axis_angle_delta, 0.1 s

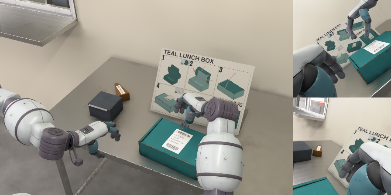R 802 -376 150, 8 45 -89, 83 46 31, 50, tips 21 23 153, 30 93 154, 6 93 155. L 590 -159 122, 40 -14 -91, -86 29 -42, 59, tips 21 -18 153, 30 -98 155, 6 -98 155. Base. Camera -169 -669 1023, 73 33 -61, 38 -93 -5

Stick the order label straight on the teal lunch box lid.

right position: 1.9 2.3 -2.2; rotation: 0.10 -0.82 -0.57 0.6; gripper: 5.0; thumb: 0.1 -0.1 0.0; index: -0.1 0.0 0.0
left position: 0.0 0.0 0.0; rotation: -0.80 -0.26 -0.53 0.1; gripper: 6.0; thumb: 0.0 0.0 0.0; index: 0.0 0.0 0.0; middle: 0.0 0.0 0.0
base: 0.0 0.0 0.0
